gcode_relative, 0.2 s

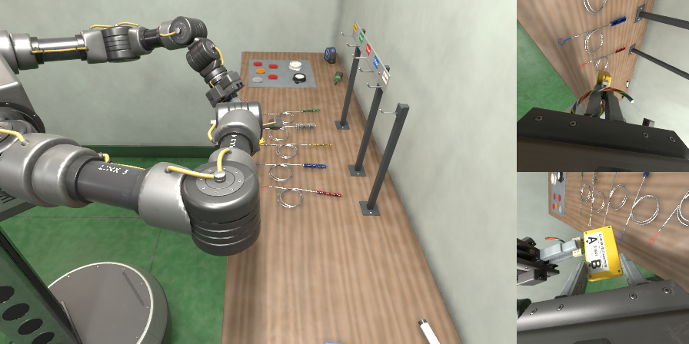R 554 -254 973, 48 56 -68, -3 -76 -65, 59. L 604 -190 983, 10 -73 -67, 32 -62 72, 9. Camera 94 -852 1534, 48 56 -67, 77 -64 2

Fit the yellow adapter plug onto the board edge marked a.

T1 G91 G1 X0.1 Y2.0 Z1.7 A0.5 B-0.5 C0.8 S49.0
T2 G91 G1 X-1.1 Y-3.0 Z-2.7 A0.0 B0.0 C0.0 S0.0
